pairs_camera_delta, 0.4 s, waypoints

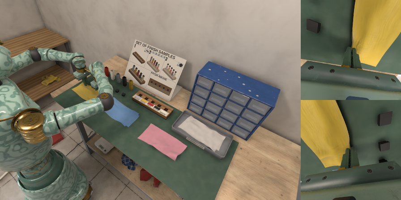R -335 -48 1223, -5 69 72, 62 -54 56, 2. L -469 -119 1282, -3 69 72, -61 56 -56, 2. Base. Camera 884, 5 -69 -72

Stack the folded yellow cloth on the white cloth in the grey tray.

R: position x=-1 y=-1 z=-5 rotation rx=-0.3 ry=-0.1 rz=-0.3 grip=-2 | L: position x=-3 y=+0 z=-6 rotation rx=-0.5 ry=-0.4 rz=+0.4 grip=+2 | base forward=+0 left=+0 turn_left=+0.0
